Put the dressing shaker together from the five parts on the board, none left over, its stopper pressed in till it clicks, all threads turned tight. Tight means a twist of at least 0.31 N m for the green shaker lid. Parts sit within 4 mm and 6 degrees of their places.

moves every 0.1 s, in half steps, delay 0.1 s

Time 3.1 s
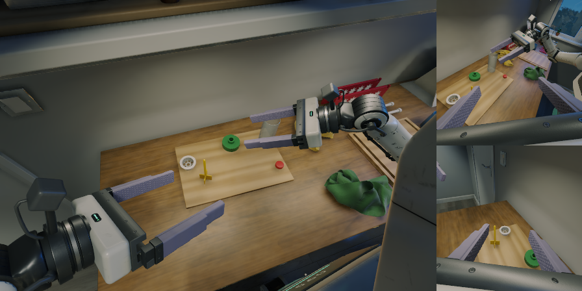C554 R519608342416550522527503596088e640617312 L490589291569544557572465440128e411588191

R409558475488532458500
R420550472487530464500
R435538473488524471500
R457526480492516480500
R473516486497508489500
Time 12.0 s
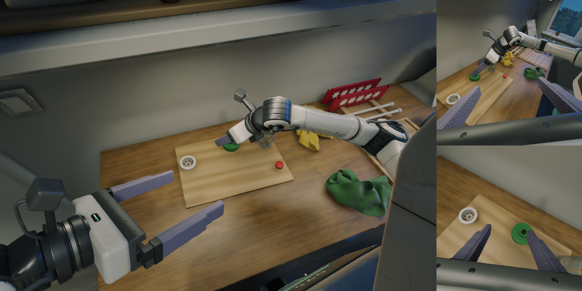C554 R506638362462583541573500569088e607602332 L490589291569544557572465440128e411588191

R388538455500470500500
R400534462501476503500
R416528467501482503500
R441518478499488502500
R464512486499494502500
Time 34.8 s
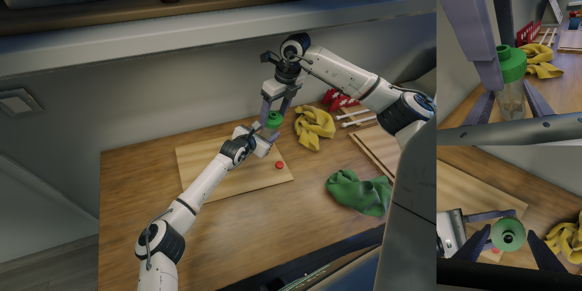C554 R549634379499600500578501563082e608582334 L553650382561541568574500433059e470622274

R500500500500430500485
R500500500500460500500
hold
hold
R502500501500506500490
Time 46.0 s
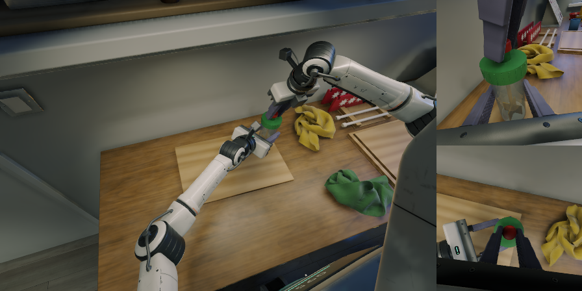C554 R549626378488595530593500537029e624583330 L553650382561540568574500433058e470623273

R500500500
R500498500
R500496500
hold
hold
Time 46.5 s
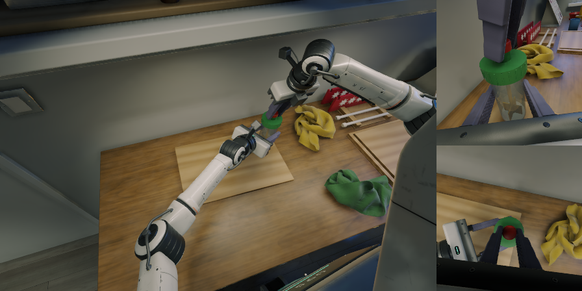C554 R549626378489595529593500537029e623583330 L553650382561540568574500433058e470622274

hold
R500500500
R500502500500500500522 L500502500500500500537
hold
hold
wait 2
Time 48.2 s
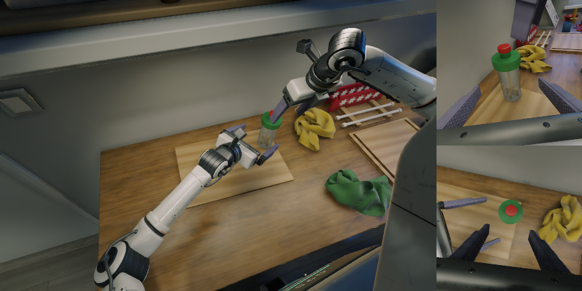C554 R555614363488595529593500537087e630578327 L538640366561540568574500433128e451626263

R518498457 L490492488
R509500473
R504500488 L500500500
R502500496500500500503
hold
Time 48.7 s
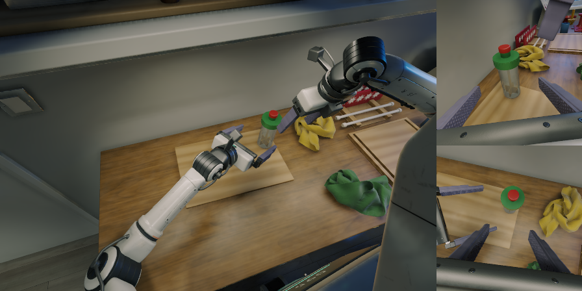C554 R558614355488595529593500537087e635578325 L536639363561540568574500433128e447625261

hold
hold
hold
hold
hold
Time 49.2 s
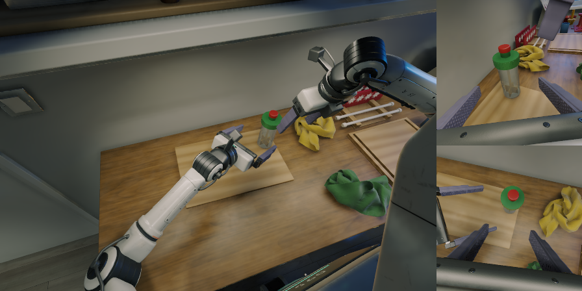C554 R558614355488595529593500537090e635578324 L536639363561540568574500433128e447625261

hold
hold
hold
hold
hold
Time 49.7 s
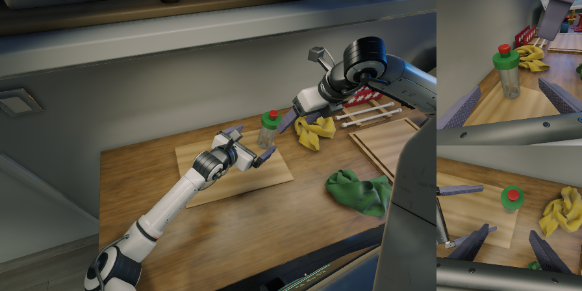C554 R558614355488595529593500537090e635578324 L536639363561540568574500433128e447625261

done
